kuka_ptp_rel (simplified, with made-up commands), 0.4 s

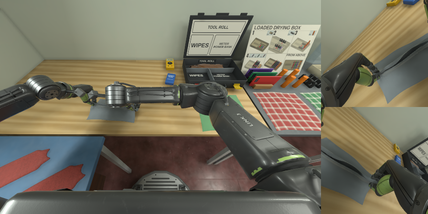R joints 77 -8 -88 87 39 -99 96, 453 143 51, 3 -1 -100, 99 -11 3, 0, tips 16 31 123, 21 45 124, 4 43 124, -12 47 121, -27 86 110. L joints 77 79 -85 111 66 -49 32, 480 354 52, 1 -1 -100, -99 16 -1, 0, tips 16 -35 124, 21 -49 125, 8 -50 125, -12 -47 122, -28 -49 109. Torso joints 342. Base. Head 0 52. Camera 97 4 504, 61 0 -79, 0 -100 0

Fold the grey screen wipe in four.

R: PTP_REL {A1 7.83, A2 1.11, A3 -0.29, A4 -0.75, A5 7.71, A6 2.10, A7 -1.06}
L: PTP_REL {A1 4.42, A2 -1.63, A3 2.80, A4 -0.93, A5 3.95, A6 -6.44, A7 -0.98}
